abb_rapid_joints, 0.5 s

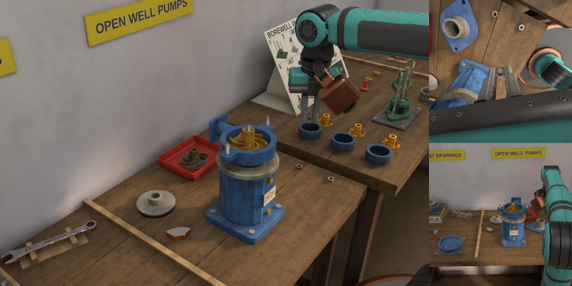R joints 29 -19 117 0 82 -133, 406 -195 966, 0 -1 -100, -97 -24 1, 16. Camera 348 779 1480, 25 -81 -53, -96 -29 -1
MoveAbsJ [29.3,-19.4,116.8,-0.5,82.5,-132.8], vmax, fine, tool0;
g_MoveTo 16.0;

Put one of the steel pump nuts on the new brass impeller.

MoveAbsJ [12.7,-15.6,107.3,0.2,88.1,-128.7], vmax, fine, tool0;
g_MoveTo 0.2;
